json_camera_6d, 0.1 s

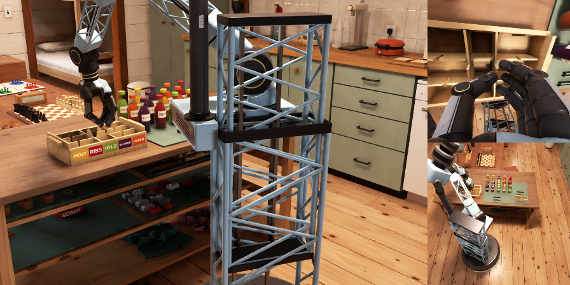R -439 -86 1933, 15 88 45, 73 -40 55, 6, tips 0 -14 176, 30 8 176, 0 15 179, -30 4 176. Base. Camera 1464, 0 -95 -33
{"arm": {"position": [-0.439, -0.086, 1.933], "rotation": [-0.666, -0.248, 0.703, 0.731, -0.403, 0.550], "gripper": 0.006, "thumb": [0.000, -0.014, 0.176], "index": [0.030, 0.008, 0.176], "middle": [0.000, 0.015, 0.179], "ring": [-0.030, 0.004, 0.176]}, "base": [0.000, 0.000, 0.000]}

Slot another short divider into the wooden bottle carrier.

{"arm": {"position": [-0.406, -0.124, 1.946], "rotation": [-0.728, -0.220, 0.650, 0.671, -0.424, 0.608], "gripper": 0.022, "thumb": [0.000, -0.024, 0.176], "index": [0.030, 0.022, 0.177], "middle": [0.000, 0.024, 0.178], "ring": [-0.030, 0.020, 0.177]}, "base": [0.000, 0.000, 0.000]}
